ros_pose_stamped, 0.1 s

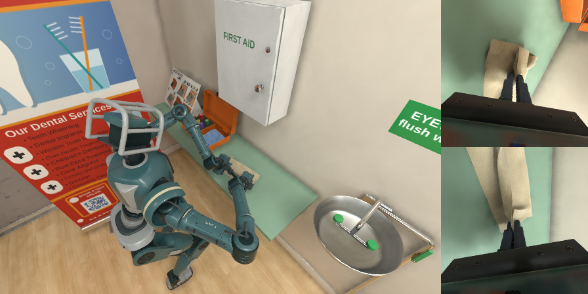R 494 -217 29, 67 23 -71, 70 16 70, 2. L 479 -51 29, 69 16 -71, 69 16 71, 8. Base. Camera -4 -684 935, 41 60 -69, 81 -59 -4
right_pose: {position: {x: 0.4943, y: -0.2166, z: 0.0291}, orientation: {x: 0.566, y: 0.732, z: 0.317, w: 0.210}}
right_gripper: {position: 0.0017}
left_pose: {position: {x: 0.4786, y: -0.0508, z: 0.0292}, orientation: {x: 0.575, y: 0.724, z: 0.300, w: 0.236}}
left_gripper: {position: 0.0083}
base: {forward: 0.0000, left: 0.0000, turn_left: 0.000}

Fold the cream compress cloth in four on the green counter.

right_pose: {position: {x: 0.4963, y: -0.2167, z: 0.0286}, orientation: {x: 0.566, y: 0.732, z: 0.317, w: 0.210}}
right_gripper: {position: 0.0003}
left_pose: {position: {x: 0.4791, y: -0.0509, z: 0.0293}, orientation: {x: 0.575, y: 0.724, z: 0.300, w: 0.237}}
left_gripper: {position: 0.0046}
base: {forward: -0.0001, left: 0.0001, turn_left: 0.001}
